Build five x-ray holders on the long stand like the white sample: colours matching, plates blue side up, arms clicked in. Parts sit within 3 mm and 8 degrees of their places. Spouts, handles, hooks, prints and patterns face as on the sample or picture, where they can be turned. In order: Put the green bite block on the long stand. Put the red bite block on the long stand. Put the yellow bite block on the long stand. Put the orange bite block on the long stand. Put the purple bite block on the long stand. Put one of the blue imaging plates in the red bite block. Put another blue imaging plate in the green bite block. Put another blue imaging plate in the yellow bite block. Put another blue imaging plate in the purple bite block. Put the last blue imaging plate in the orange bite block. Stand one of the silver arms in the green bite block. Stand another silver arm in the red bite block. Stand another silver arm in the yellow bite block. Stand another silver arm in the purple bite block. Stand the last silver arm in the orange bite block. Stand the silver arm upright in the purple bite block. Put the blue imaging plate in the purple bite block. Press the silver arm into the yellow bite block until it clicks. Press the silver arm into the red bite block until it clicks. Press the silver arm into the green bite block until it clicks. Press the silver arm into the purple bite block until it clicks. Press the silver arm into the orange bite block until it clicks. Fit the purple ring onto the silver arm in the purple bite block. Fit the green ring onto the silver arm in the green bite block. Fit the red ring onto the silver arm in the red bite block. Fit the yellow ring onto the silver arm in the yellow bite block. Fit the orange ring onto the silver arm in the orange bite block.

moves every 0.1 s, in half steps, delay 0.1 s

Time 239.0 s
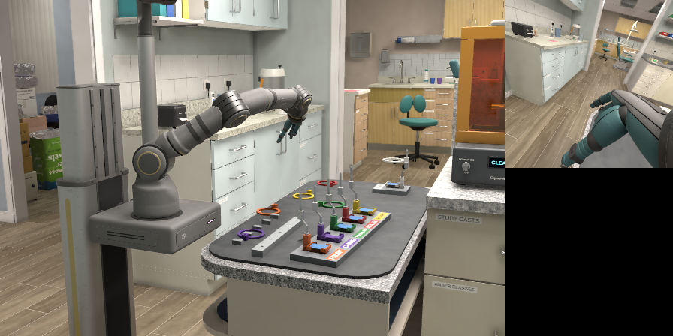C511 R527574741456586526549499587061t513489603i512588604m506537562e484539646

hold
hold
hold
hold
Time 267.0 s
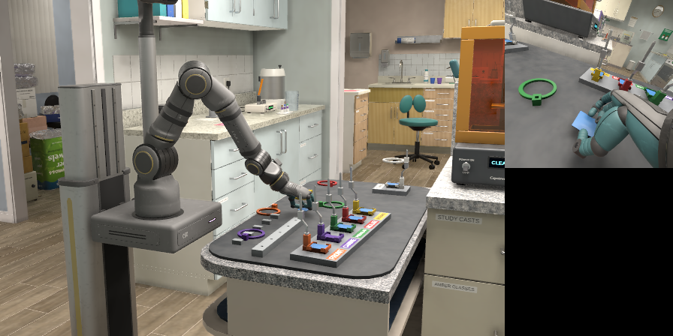C511 R538618665526587541586499449016t514518590i514557591m505537560e460518633

Rt501501500i501497499
Rt501502500m500500499
R500490500m500500498
R500476500i500497499
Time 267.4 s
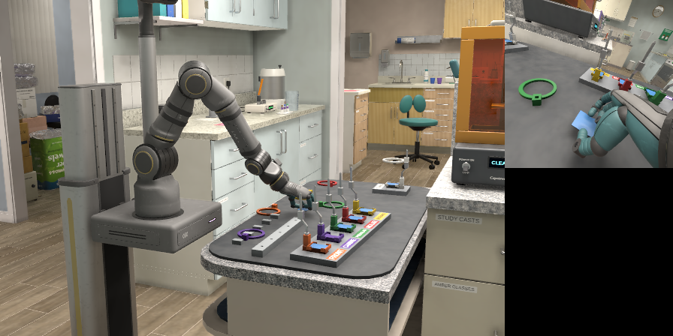C511 R538618665526587541586499449015t515519591i515556591m505537559e460517634

R500456500i500498499
R499442497t500500499
R499438497
R501448498i500499500m500500501
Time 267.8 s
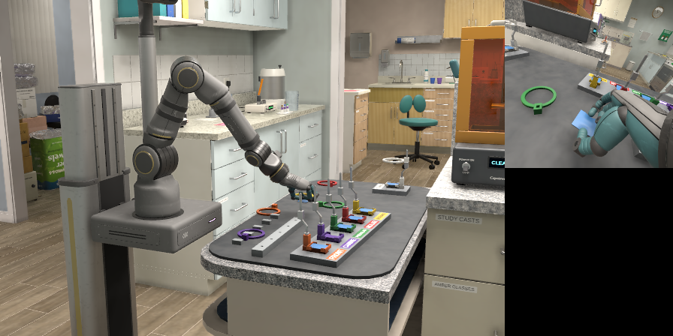C511 R538609665526587541586499449015t515519591i514556591m505537558e452513639

R501464498t499500500
Rm500500502
hold
hold
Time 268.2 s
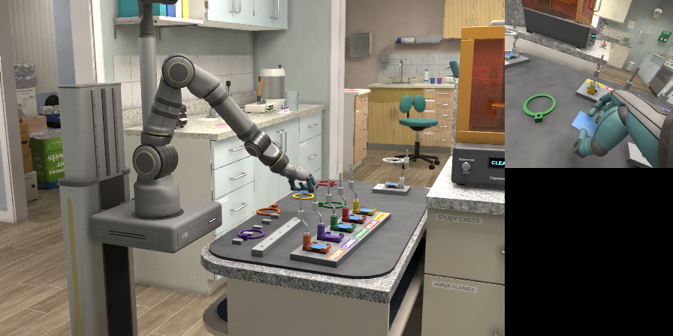C511 R538605665526587542586499449016t514518591i514557592m505537560e448512641

hold
hold
Rm500500501
R503500499
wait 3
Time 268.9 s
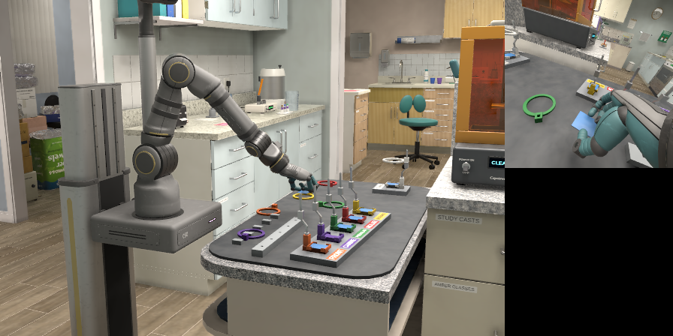C511 R538605665526587541586499449016t514518591i514557592m505537561e448512641

hold
B500496500
B500488500
B500479500
B500471500
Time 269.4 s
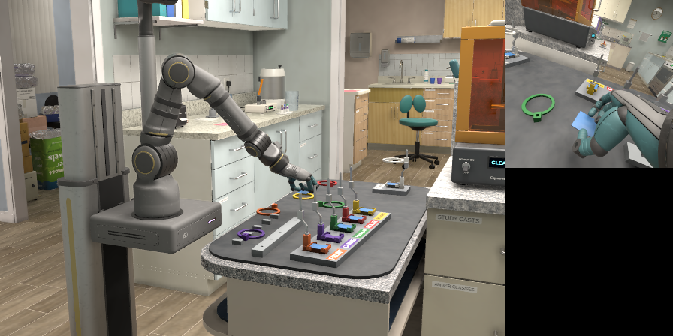C511 R537605662526587541586499449016t514518591i514557592m505537561e446512637

B500464500
B500457500
B500450500
B500444500
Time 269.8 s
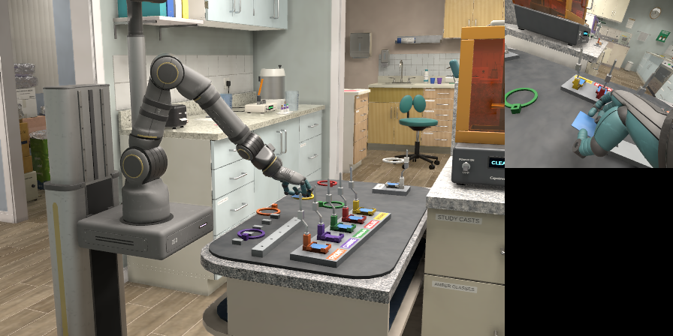C511 R531605647526587541586499449016t514518591i514557592m505537561e439512620

B500439500
B500435500
B500431500
B500429500
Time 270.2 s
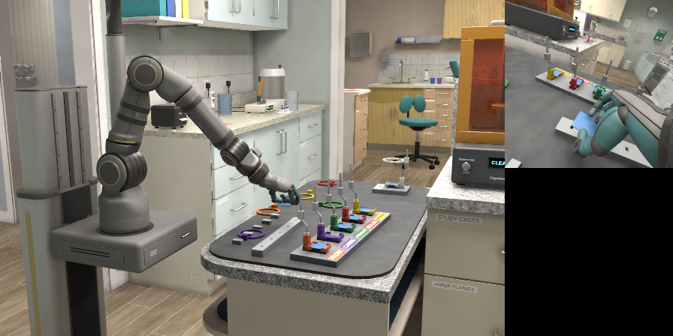C511 R520605623526587541586499449016t514518591i514557592m505537561e428512595

B500428500
B500428501
B500429501
B500431500
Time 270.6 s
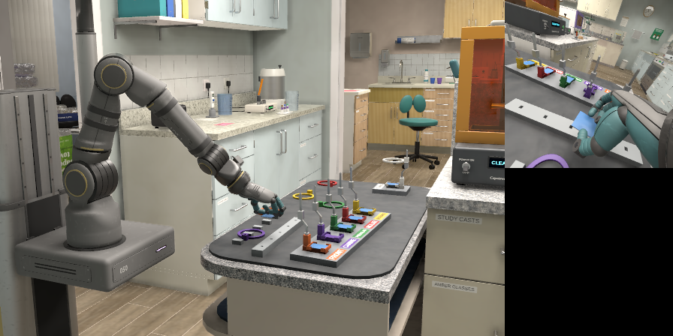C511 R507605595526587542586499449016t514518591i514557592m505537561e415512567

B499433500
B500437500
B500442500
B500447500
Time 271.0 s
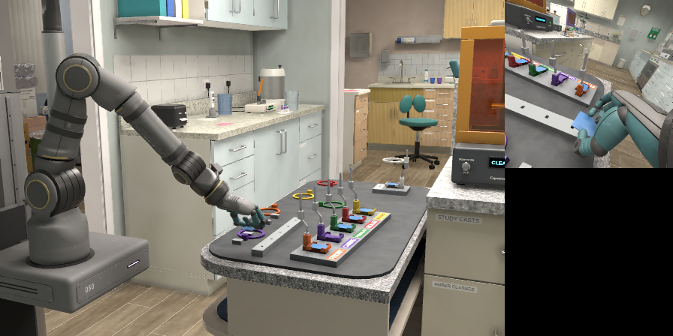C511 R496605569526587542586499449016t514518591i514557592m505537561e404512542

B500453500
B500460500
B500468500
B500476500
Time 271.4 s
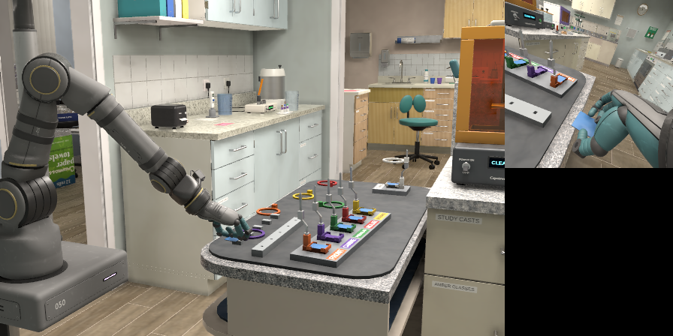C511 R488605552526587542586499449016t514518591i514557592m505537561e397512526

B500485500
B500493500
hold
hold
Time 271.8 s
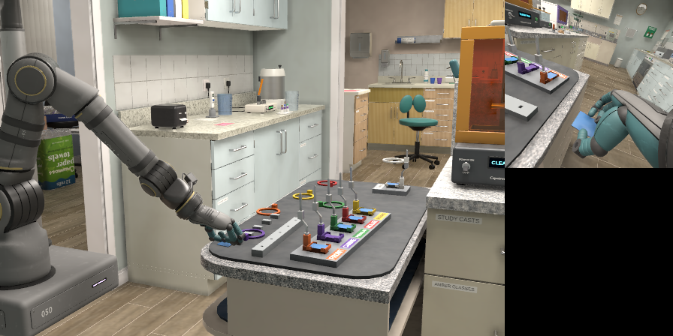C511 R486605546526587542586499449016t514518591i514557592m505537561e396512522

hold
hold
hold
B505500500
B514500500
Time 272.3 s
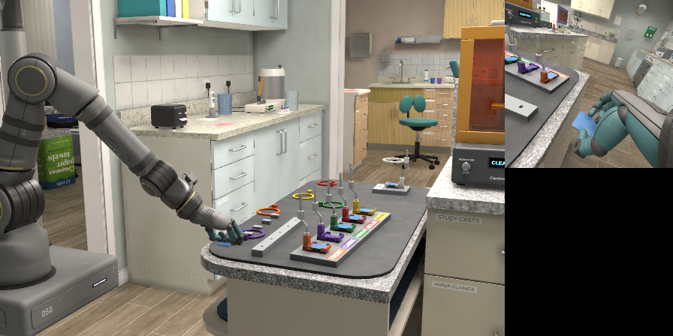C511 R486605547526587541586499449016t514518591i514557592m505537561e396512522

B526500500
B537499500
B547499500
B555499501
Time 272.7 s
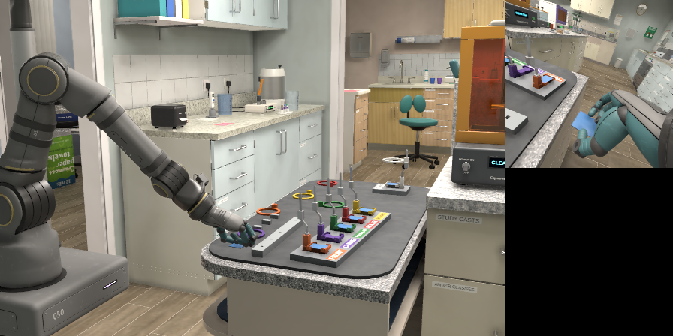C511 R497605542526587541586499449016t514518591i514557592m505537561e410512516

B562499501
B565499500
B566499500
B565499500
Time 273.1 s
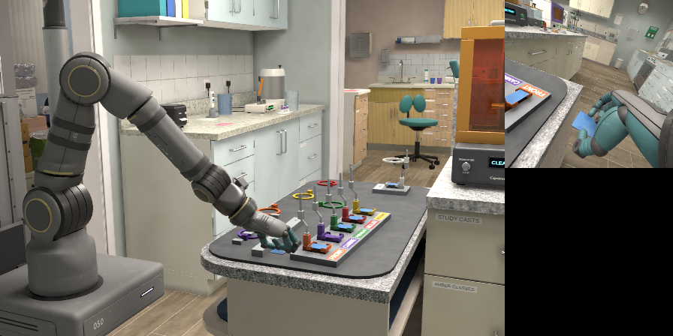C511 R521605531525587542586499449016t514518591i514557592m505537561e434512505

B563499500
B558500500
B550500501
B541500501
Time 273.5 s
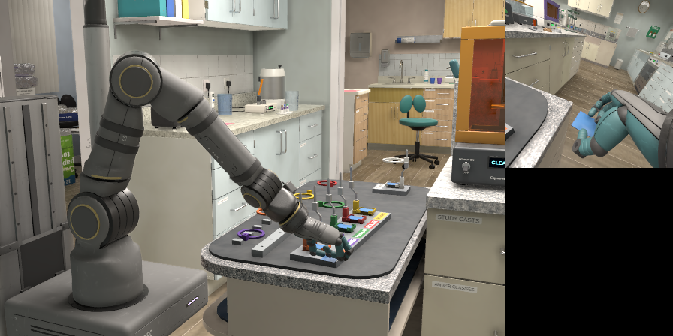C511 R545605520525587542586499449016t514518591i514557592m505537561e457512495

B530499500
B519499500
hold
hold
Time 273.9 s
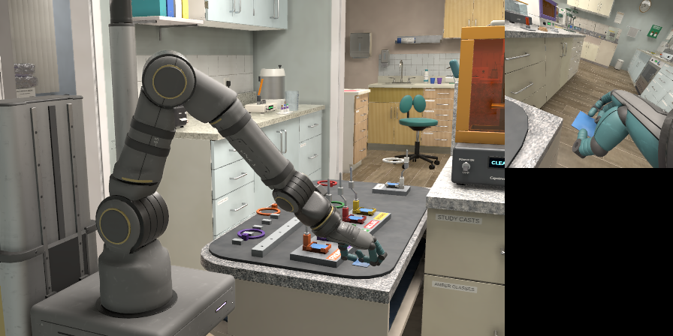C511 R556605515525587542586500449016t514518591i514557592m505537561e465512491

hold
hold
hold
R507502513499492502500
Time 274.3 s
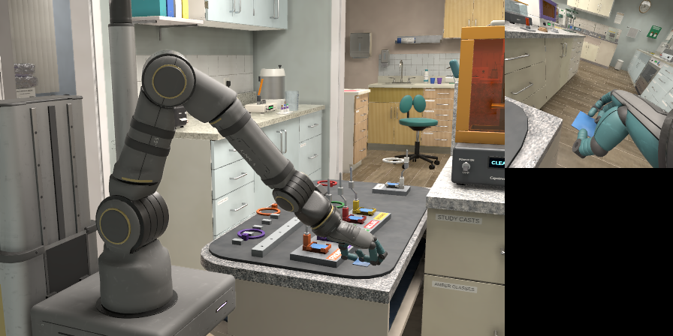C511 R555605516525587542586499449016t514518591i514557592m505537561e465512491

R512506529501482503500
R520510548501470504500
R523512562500462506500
R526510571500456506500
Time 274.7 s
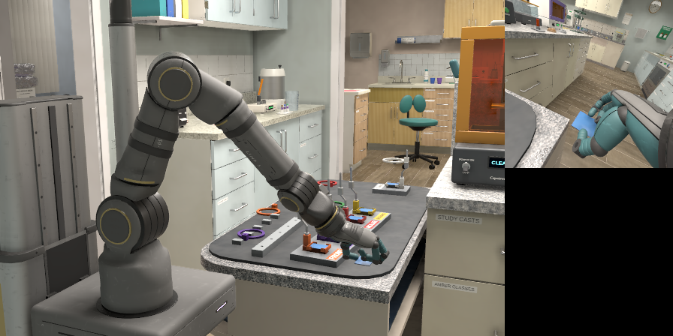C511 R557606520520588544590501457016t514518591i514557592m505537561e468513490

R525508575501454504500
R523504574501452503500
R519500573502452501500
R515496572502452501500
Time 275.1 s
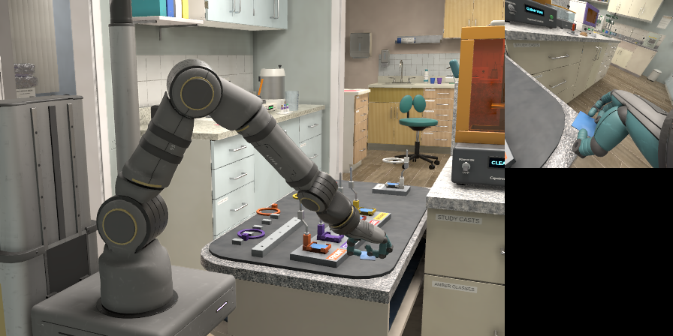C511 R561608535502588547599504488016t514518591i514557592m505537561e478518491

R511494571504454499500
R507492569504454499500
R504492568505454497500
R497492568505454497500
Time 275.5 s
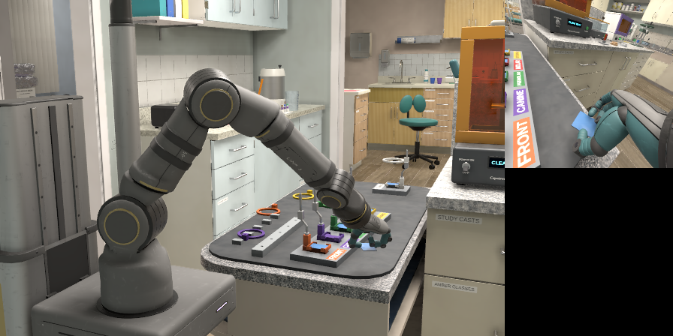C511 R563607549488587547598504518016t514518591i514557592m505537561e485522492

R493492569507454498500
R489494568506454500500
R486498571506454500500
R482502572504454499500
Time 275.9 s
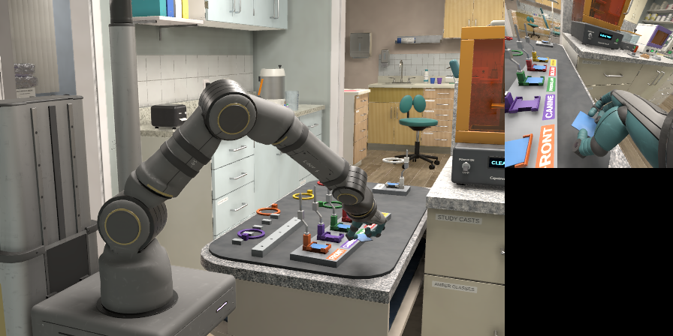C511 R561606561475586545589502546016t514518591i514557592m505537561e492528493

R477506572504454499500
R473512573504452499500
R468516574504452501500
R466520575502454501500
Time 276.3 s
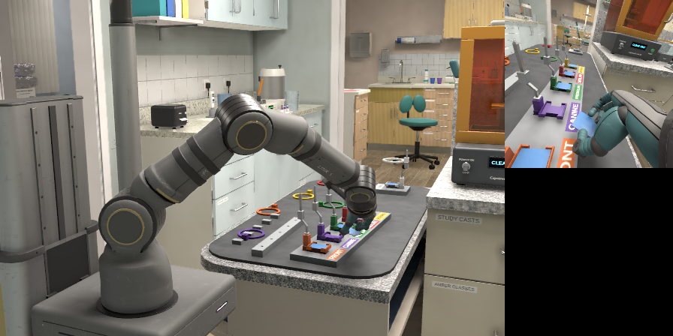C511 R556608575463585537571500570016t514518591i514557592m505537561e499536499

R465522571502458501500
R469520557500466500500
R477514541500476500500
R486506523500486500500
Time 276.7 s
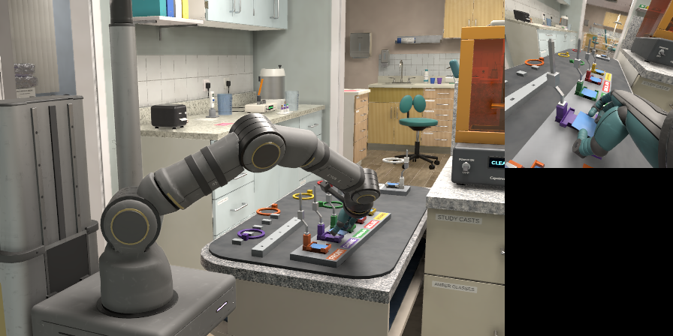C511 R550612587454585527552500586016t514518591i514557592m505537561e503544506

hold
hold
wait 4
R501496498
hold
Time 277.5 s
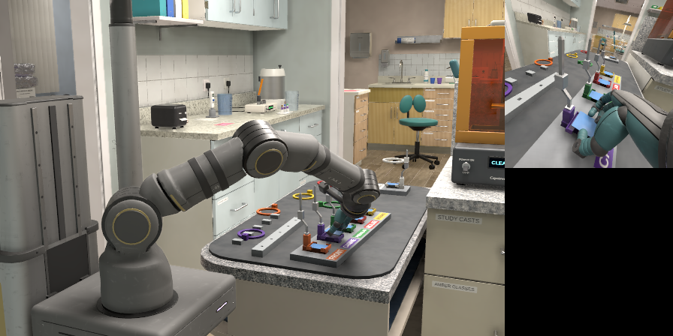C511 R549612589453585525548500588016t514518591i514557592m505537561e503545507

hold
hold
R497506503500498500500
R494512506500494500500
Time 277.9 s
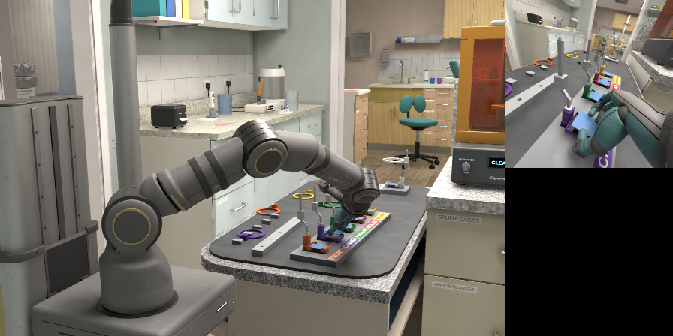C511 R549612589453585525548500588016t514518591i514557592m505537561e503545508

R494516506
R497516501
hold
R499504497
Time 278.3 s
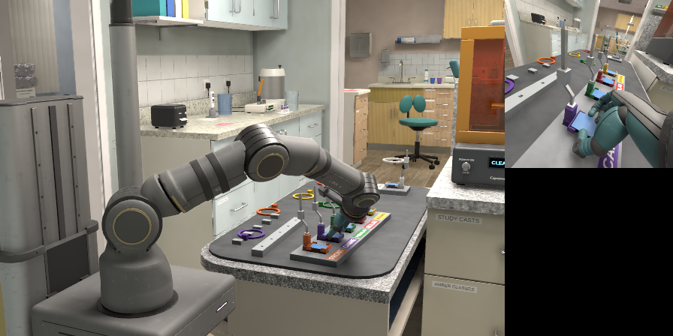C511 R548615590452585524546501589016t514518591i514557592m505537561e504548509

hold
hold
hold
Ri500499500
Ri500499500
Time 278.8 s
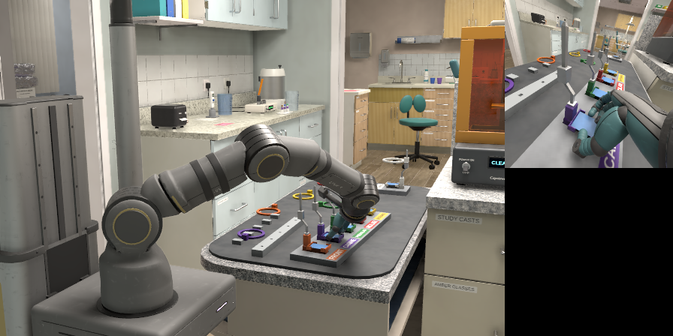C511 R548615590453585524546501589016t514518591i514557592m505537561e504547508

Rt500499500i500501500
Rt500498500i500502500
Rt500497500i500503500
Rt499495500i499507500
